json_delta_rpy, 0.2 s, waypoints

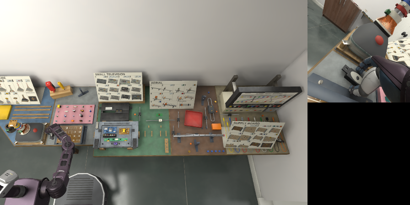R 533 139 780, 0 0 -100, 19 98 0, 41, tips 13 12 104, 20 67 105, 5 66 105, -9 34 56, -18 33 50. Base. Camera 16 -737 2472, 43 -2 -90, -2 -100 1

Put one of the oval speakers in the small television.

{"arm": {"position": {"x": 0.1, "y": -0.1, "z": 0.1}, "grip": 0.24, "thumb": {"thumb_x": 0.0, "thumb_y": 12.0, "thumb_z": 1.0}, "index": {"index_x": 0.0, "index_y": -12.0, "index_z": 0.0}, "middle": {"middle_x": 0.0, "middle_y": -12.0, "middle_z": 0.0}, "little": {"little_x": 0.2, "little_y": -0.1, "little_z": -0.1}}, "base": {"forward": -0.1, "left": -0.1, "turn_left": 0.0}}
